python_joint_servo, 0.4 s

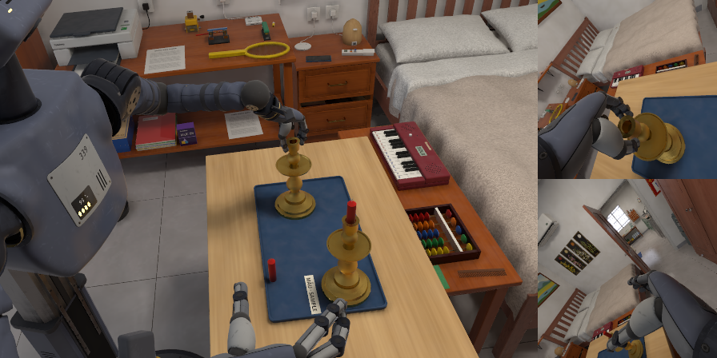R joints 28 36 11 115 -95 71 -118, 520 -210 557, 6 98 -19, 100 -6 -2, 96, tips 15 -12 123, 21 106 124, 4 106 125, -13 107 122, -28 104 102. L joints -23 54 23 122 25 -87 65, 388 517 247, 1 0 -100, -58 -81 0, 37, tips 15 -21 125, 24 -73 126, 6 -73 126, -10 -40 66, -22 -39 59. Torso joints 862. Camera 592 -514 1005, -20 74 -64, 98 21 -6
right.servo_j([0.489, 0.622, 0.185, 2.014, -1.649, 1.235, -2.061])
right.gripper.move(0.096)
right.move_thumb(0.015, -0.012, 0.123)
right.move_index(0.021, 0.106, 0.124)
right.move_middle(0.004, 0.106, 0.125)
right.move_ring(-0.013, 0.107, 0.122)
right.move_little(-0.028, 0.104, 0.102)
left.servo_j([-0.394, 0.938, 0.395, 2.121, 0.439, -1.527, 1.134])
left.gripper.move(0.037)
left.move_thumb(0.015, -0.021, 0.125)
left.move_index(0.024, -0.073, 0.126)
left.move_middle(0.006, -0.073, 0.126)
left.move_ring(-0.010, -0.040, 0.066)
left.move_little(-0.022, -0.039, 0.059)
torso.move(0.862)

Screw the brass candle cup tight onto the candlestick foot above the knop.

right.servo_j([0.491, 0.623, 0.185, 2.015, -1.649, 1.236, -2.058])
left.servo_j([-0.293, 0.939, 0.300, 2.106, 0.374, -1.674, 1.288])
left.gripper.move(0.016)
left.move_thumb(0.015, -0.027, 0.125)
left.move_index(0.023, -0.067, 0.126)
left.move_middle(0.006, -0.067, 0.126)
left.move_ring(-0.010, -0.041, 0.066)
